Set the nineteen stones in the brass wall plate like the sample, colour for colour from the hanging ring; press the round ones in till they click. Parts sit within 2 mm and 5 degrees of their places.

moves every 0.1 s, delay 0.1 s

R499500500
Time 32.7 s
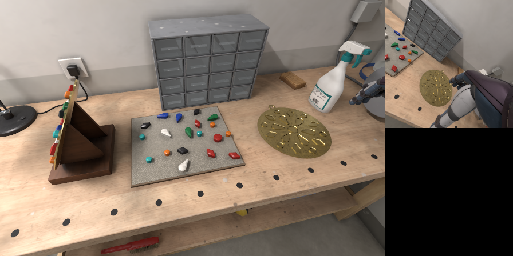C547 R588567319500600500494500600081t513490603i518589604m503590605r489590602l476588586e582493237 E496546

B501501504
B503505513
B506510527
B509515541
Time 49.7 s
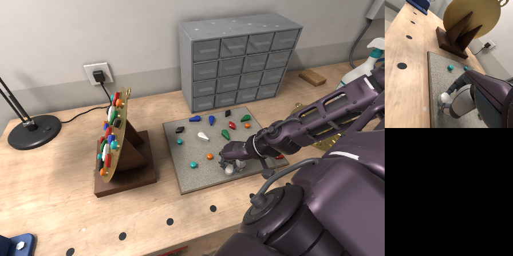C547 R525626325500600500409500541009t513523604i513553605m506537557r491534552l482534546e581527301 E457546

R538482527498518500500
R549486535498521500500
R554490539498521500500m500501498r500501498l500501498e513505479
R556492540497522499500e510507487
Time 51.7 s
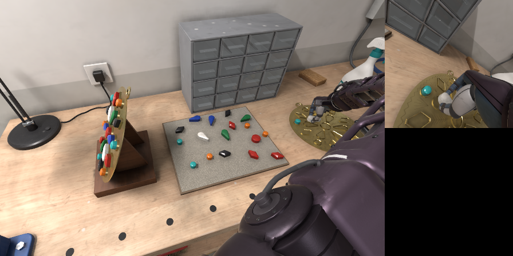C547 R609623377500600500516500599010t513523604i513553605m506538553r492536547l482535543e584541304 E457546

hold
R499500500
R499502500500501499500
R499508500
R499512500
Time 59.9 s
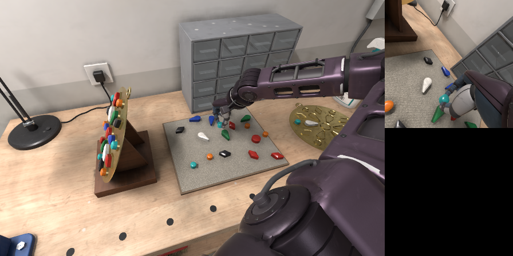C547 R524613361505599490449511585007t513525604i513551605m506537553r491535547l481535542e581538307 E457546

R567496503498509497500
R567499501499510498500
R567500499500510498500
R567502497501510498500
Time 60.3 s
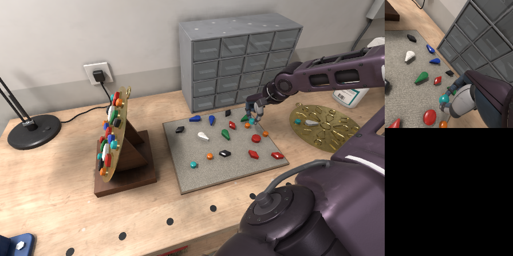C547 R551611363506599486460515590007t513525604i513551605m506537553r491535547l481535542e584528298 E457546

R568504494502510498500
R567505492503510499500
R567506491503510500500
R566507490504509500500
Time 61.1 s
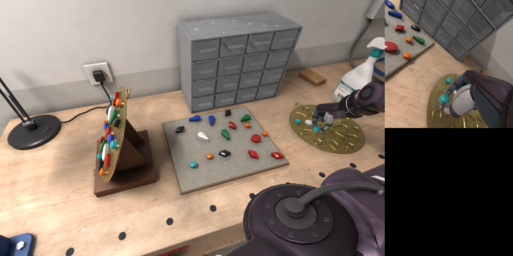C547 R605616357503600493484507598007t513525604i513551605m506537553r491535547l481535542e597541279 E457546

R556511486504505501500
R546511489503504501500
R535509491502502500500
R521506495501501500500
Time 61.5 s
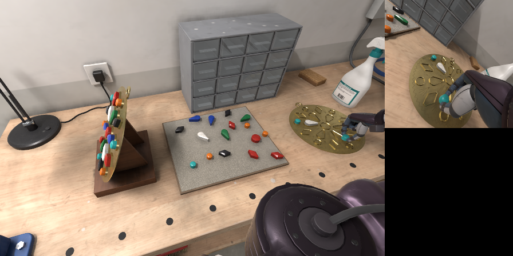C547 R627621352500600499491501600007t513525604i513551605m506537553r491535547l481535542e599556275 E457546

R511503497
hold
hold
R498499500500500499500
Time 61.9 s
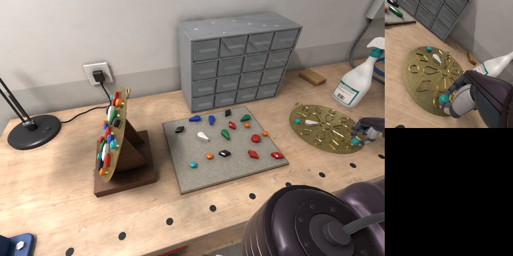C547 R634623350499600500492500600007t513525604i513551605m506537553r491535547l481535542e598561277 E457546

hold
hold
R498499500
hold
R497499501
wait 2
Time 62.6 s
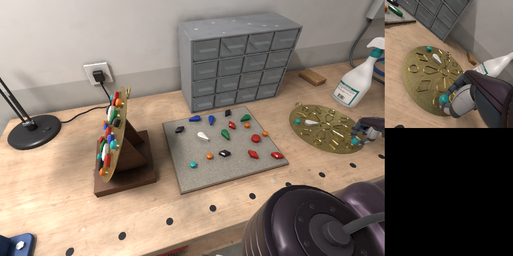C547 R634623351500600500492500600007t513525604i513551605m506537553r491535547l481535542e598561277 E457546

hold
R499504499
R499509499
R498511500
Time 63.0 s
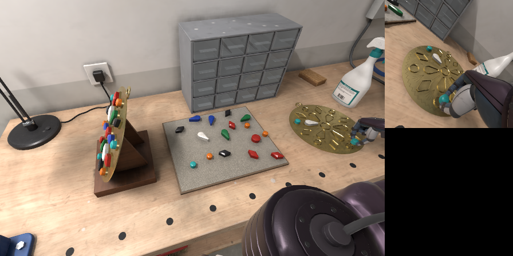C547 R634624350500600500492500600007t513525604i513551605m506537553r491535547l481535542e598562278 E457546

R498509500
R498506500
R498503500
R498501500
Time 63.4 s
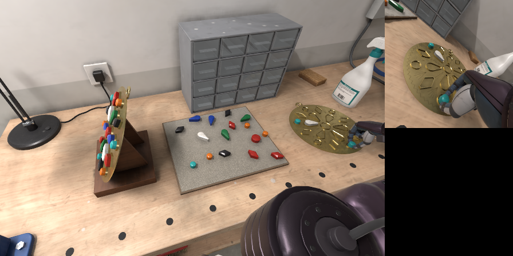C547 R634628351500600500492500600007t513525604i513551605m506537553r491535547l481535542e597565279 E457546

hold
R498500499
hold
hold
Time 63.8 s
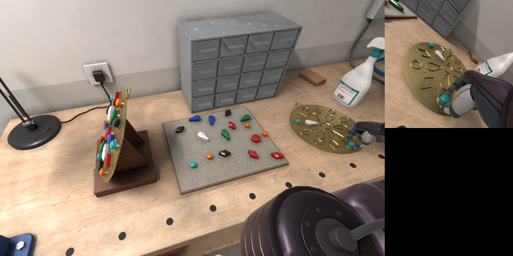C547 R634628351500600500492500600007t513525604i513551605m506537553r491535547l481535542e597565279 E457546

R498499499t501507498i501493498
R498498499t500499500i500499500
Rt500497500i500502500
R498497500t500496500i500504500
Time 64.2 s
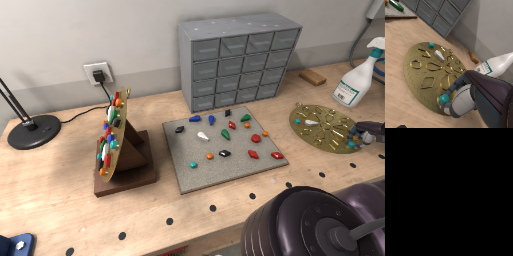C547 R634628351500600500492500600008t513524604i513552605m506537553r491535547l481535542e597565279 E457546

R498491500t500490500i500511500m500500502r500500501l500500501
R496484501i500511500m500499504r500499505l501498504
R486480504499500501500t500494500m500500505r500499504l500499503e502481498
R473479509i500503500m500500505l501498505
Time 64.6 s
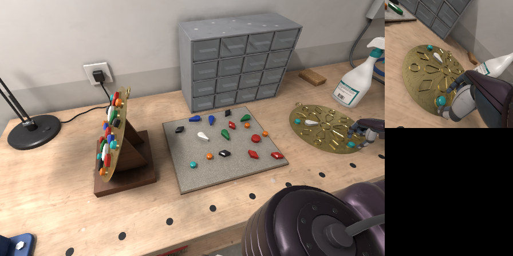C547 R633624351500600500492500600022t513515604i513562605m506537556r491534550l482534545e598563278 E457546

R457484516497499501500m500500505r500500502
R445489522497498501500l501499503
R438493525496496502500m499500503r500500502
R436494525496496502500r500500502l500500502
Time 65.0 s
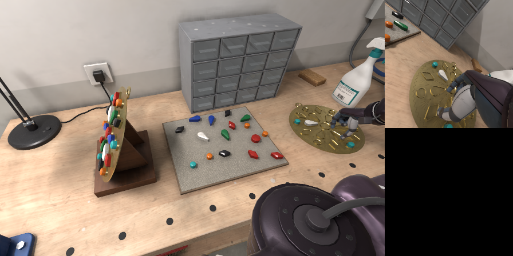C547 R616619358499600496490504599023t513514604i513564605m506537561r491534552l482533548e598552278 E457546

R435495524497495502500e489479526
R435496522497495502500r500500502
R433497521498495503500
R434497520498495503500
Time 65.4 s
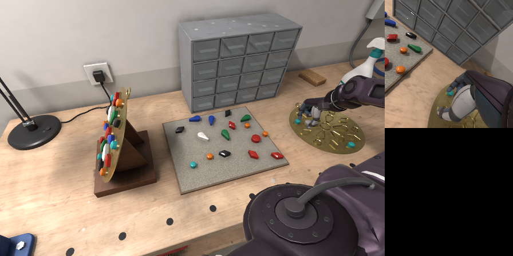C547 R591617367496599491484509598024t513514604i513564605m505537562r491534555l482533550e594543287 E457546

R434498519499495503500
R434499517500495504500
R434500515501495504500
R435500513501495504500
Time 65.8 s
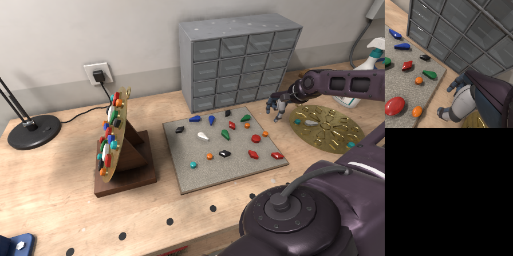C547 R565616374492599489477509597024t513514604i513564605m505537562r491534555l482533550e589540297 E457546

R436501510501496504500
R435502508502497504500
R437504507502497504500
R438505505502498504500
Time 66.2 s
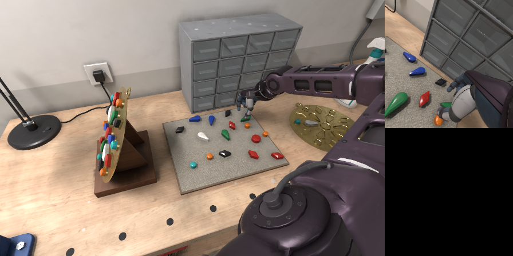C547 R540617378488599490471506596024t513514604i513564605m505537562r491534555l482533550e584544306 E457546

R436506504502499505500
R437506503503500504500
R443507502503500504500
R453507501502501503500
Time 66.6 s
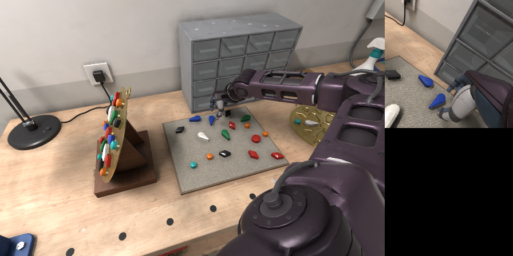C547 R515620380483598493469502595024t513514604i513564605m505537562r491534555l482533550e577555314 E457546

R467506500
R480505500500501501500
R491503499500501501500
hold
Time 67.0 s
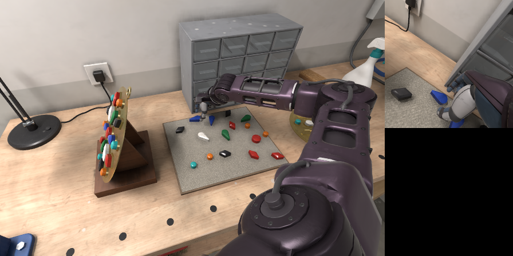C547 R504622381481598494471500596024t513514604i513564605m505537562r491534555l482533550e571563319 E457546

hold
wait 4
R501500499
hold
hold
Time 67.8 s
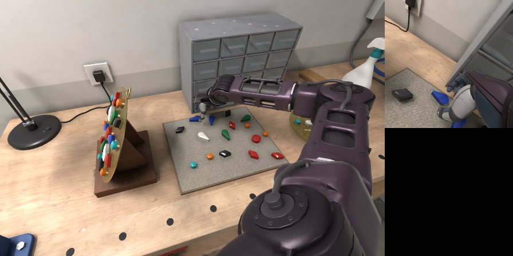C547 R504622381480598494471500596024t513514604i513564605m505537562r491534555l482533550e571564320 E457546

hold
R498500503500499500500
R497501506500498500500
R497501505
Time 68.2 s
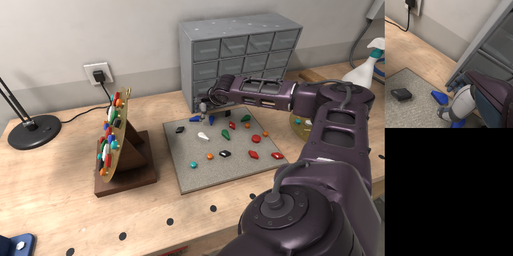C547 R504623382480598494470500595024t513514604i513564605m505537562r491534555l482533550e570564320 E457546

hold
hold
hold
R500505499t500504501i500495500
R500510500
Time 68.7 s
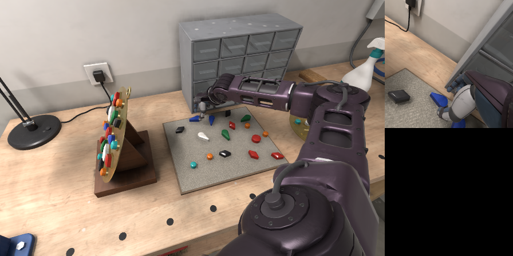C547 R503623383480598494469500595023t513514604i513564605m505537562r491534555l482533550e569565320 E457546

R499512500t500504500i500495500
R499509499t500505500i500495500
R499505499t500505500i500495500
R500502499i500495500
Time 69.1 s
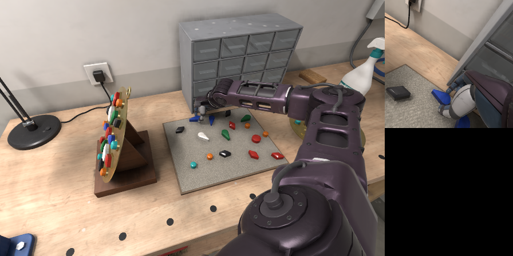C547 R503627383480598493469500595015t513520605i513558606m505537562r491534555l482533550e569566321 E457546

Rt500505500i500495500
Rt500505500i500499500
Rt500504499i500495499
Rt500509497i501490497m500500498r500500498l500500498
R499500499t501514495i502484494m501500497l501500498
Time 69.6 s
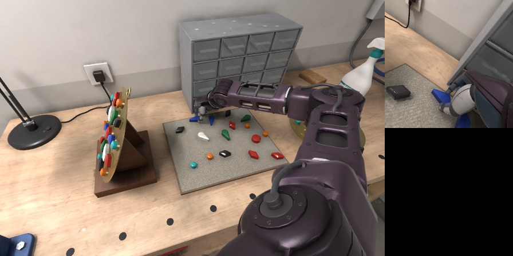C547 R503628383480598494469500595011t513523605i513556606m505537562r491534555l482533550e569566321 E457546

Rr500500498
Rt501515496i502484495m500500497r500500498l501501498
Ri502486496r500500498
R499498499m500500497r500500498l500500498
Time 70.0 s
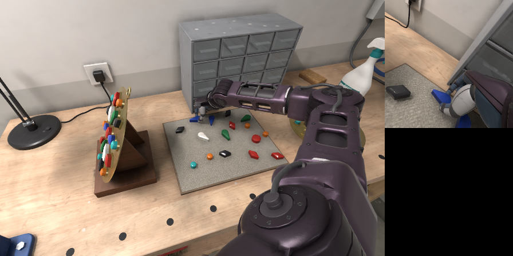C547 R503628383480598494469500595010t512523604i513553605m505537559r491534552l482533548e569566321 E457546

R500493499500501500500
R503487498500503499500m500500497r500500498l500500498
R518484496499510498500
R535484494498517498500
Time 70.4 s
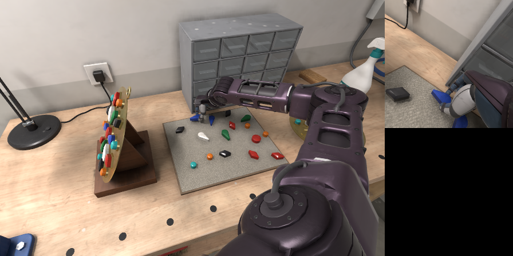C547 R504625382481598494472501596009t512523604i513554605m505537556r492534550l482533546e569565320 E457546

R551486493497523498500i503485495m500500498r500501498l500501498
R559487493497526498500
R564489494496529497500
R564491495496531497500e517476481
